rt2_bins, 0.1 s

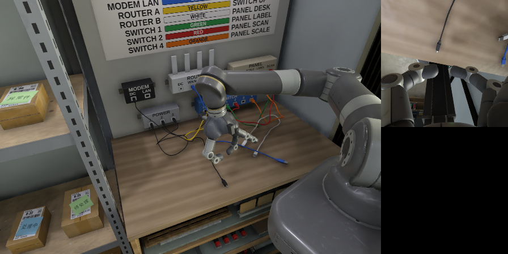R 452 9 129, -18 -9 -98, 2 -100 9, 21, tips 0 -23 158, 30 125 157, 0 21 160, -30 125 157. Base. Camera 2 438 711, 68 -44 -59, -56 -82 -4

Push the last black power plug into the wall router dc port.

0 123 130 115 127 126 114 220 128 128 128 128 128 128 128 128 128 128 128 128 128 128 128
